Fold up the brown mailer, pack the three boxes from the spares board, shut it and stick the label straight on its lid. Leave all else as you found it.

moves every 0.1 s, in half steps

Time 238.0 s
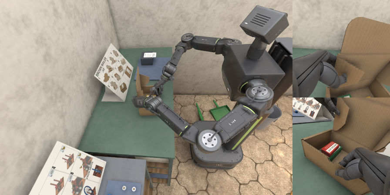C548 R508695425504591460401499487000t513534605i518545606m504544605r490541603l477540592e569642509 L475670399498561579600500502004t514464599i517449602m504446602r490445601l477440592e555652315

L495500507t502484494i500519494m500510499r500503500l500505500
L493500504t500497500i500515496l500510500
L494498505t501493498i499516495m500508499r500501500
L495498507t501487494i498516493r500502500
Rt497522490i498485493m500499499r501493496 L494498508t502481490i498515492m500506497r500503500
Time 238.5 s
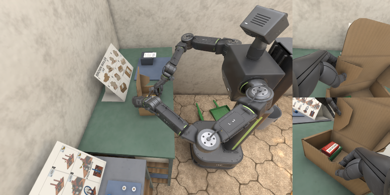C548 R508695425504591460401499487000t513534605i518545606m504544605r490541603l477540592e569642509 L474670400498561579600500503002t512467601i516454603m504452603r490448601l477450592e555652316

L492500506t503477488i500517491m500506497r500503500
L492500506m500507496r500503499
R504510499i494484492m500496498 Lt503475487i496521490m501511496r500503499l500505500
Lt504475486i499523489m501512495r500503499
Lt504475486m501513495l500505500
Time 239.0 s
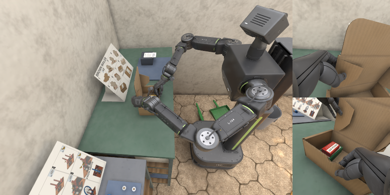C548 R508695425505591460401499487000t513534605i517544606m504543604r490540602l477540592e569642509 L473670400498561579600500503000t513466601i517454604m504453604r490451601l477454592e554652317

Ri498486494m500498499 Lt504473485i498524487m501514494l500504500
Lt504475487i499523488m501513494
Lt504474486
Lt504471484m499513493
Lt504470483m496512493
